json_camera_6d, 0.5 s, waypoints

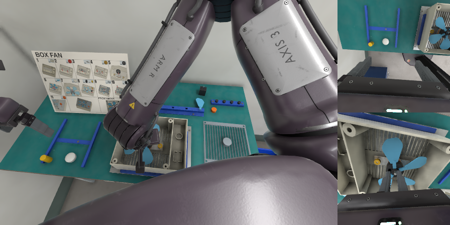R -91 115 562, -4 30 95, -99 14 -9, 15. L -380 46 386, 0 53 85, 99 10 -6, 110. Base. Camera 650, 0 -53 -85
{"right": {"position": [-0.091, 0.115, 0.562], "rotation": [0.155, 0.944, -0.291, -0.987, 0.135, -0.087], "gripper": 0.015}, "left": {"position": [-0.380, 0.046, 0.386], "rotation": [0.113, -0.843, 0.525, 0.994, 0.095, -0.061], "gripper": 0.110}, "base": [0.000, 0.000, 0.000]}

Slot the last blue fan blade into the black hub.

{"right": {"position": [-0.023, 0.055, 0.573], "rotation": [-0.595, 0.786, -0.170, -0.786, -0.523, 0.331], "gripper": 0.015}, "left": {"position": [-0.380, 0.046, 0.386], "rotation": [0.113, -0.843, 0.525, 0.994, 0.096, -0.060], "gripper": 0.110}, "base": [0.000, 0.000, 0.000]}
